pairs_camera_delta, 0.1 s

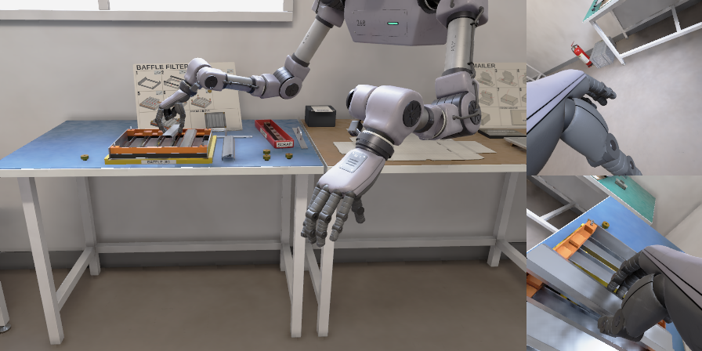R -316 -159 1492, 0 96 28, -100 1 -5, 36, tips 15 20 124, 23 70 125, 5 70 125, -12 43 56, -28 39 51. L 127 87 756, -1 94 34, 84 -18 51, 96, tips 15 12 123, 26 -105 124, 5 -106 125, -16 -106 122, -40 -102 103. Base. Camera 1225, 1 -94 -34

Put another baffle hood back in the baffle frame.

R: position x=-1 y=+1 z=+1 rotation rx=+0.4 ry=-0.1 rz=+0.3 grip=-15 thumb thumb_x=+1 thumb_y=+12 thumb_z=-2 index index_x=+0 index_y=-5 index_z=-1 middle middle_x=+0 middle_y=-6 middle_z=-2 ring ring_x=+0 ring_y=+0 ring_z=+0 little little_x=+0 little_y=+0 little_z=+0 | L: position x=+0 y=+0 z=+0 | base forward=+0 left=+0 turn_left=+0.0
